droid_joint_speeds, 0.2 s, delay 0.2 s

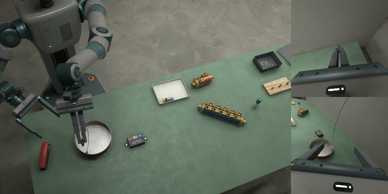R joints 28 47 -5 140 -125 78 10, 593 -256 270, 79 43 -44, 54 -82 18, 128. L joints 110 -14 -65 35 -119 78 31, 840 -167 512, 68 -22 -70, -30 -95 0, 9. Torso joints 674. Camera 1261 -220 1512, -40 31 -86, 52 85 7

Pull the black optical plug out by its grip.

[0.00, 0.00, 0.00, -0.01, 0.00, -0.01, -0.01, 0.00, 0.00, -0.01, 0.00, -0.03, 0.00, -0.01, -0.02, 1.00, 0.000]
